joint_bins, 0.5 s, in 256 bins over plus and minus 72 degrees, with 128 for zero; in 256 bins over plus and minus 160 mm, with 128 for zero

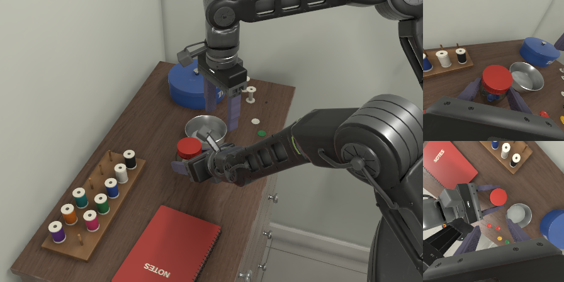R joints 8 30 26 80 -32 82 150, 556 -176 172, -2 0 -100, 81 -59 -1, 69. L joints -40 49 -17 105 -15 -15 4, 623 -141 41, 63 -47 -61, -60 -80 0, 67. Torso joints 577. Camera 343 568 833, 22 -69 -69, -95 -31 1

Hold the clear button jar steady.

102 151 94 104 142 122 120 161 129 131 128 128 128 125 128 132 128
